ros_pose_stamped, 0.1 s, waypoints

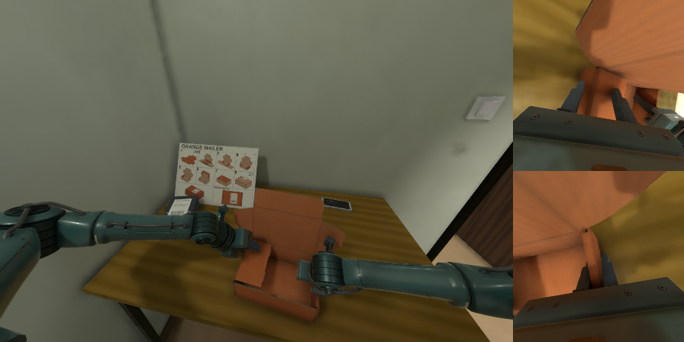R 449 -104 21, 43 -5 -90, -10 -100 0, 14. L 470 108 85, 41 -42 -81, -9 -90 42, 50. Base. Head 11 29. Camera 117 17 574, 86 16 -49, 18 -98 0
right_pose: {position: {x: 0.4493, y: -0.1036, z: 0.0206}, orientation: {x: 0.974, y: -0.048, z: 0.222, w: 0.013}}
right_gripper: {position: 0.0138}
left_pose: {position: {x: 0.4702, y: 0.1079, z: 0.0847}, orientation: {x: 0.951, y: 0.005, z: 0.217, w: 0.220}}
left_gripper: {position: 0.0499}
base: {forward: 0.0000, left: 0.0000, turn_left: 0.000}
head: {pan: 0.184, tilt: 0.509}

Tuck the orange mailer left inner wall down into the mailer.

right_pose: {position: {x: 0.4496, y: -0.1059, z: 0.0107}, orientation: {x: 0.972, y: -0.052, z: 0.227, w: 0.014}}
left_pose: {position: {x: 0.4694, y: 0.0967, z: 0.0575}, orientation: {x: 0.969, y: -0.028, z: 0.225, w: 0.095}}
left_gripper: {position: 0.0500}
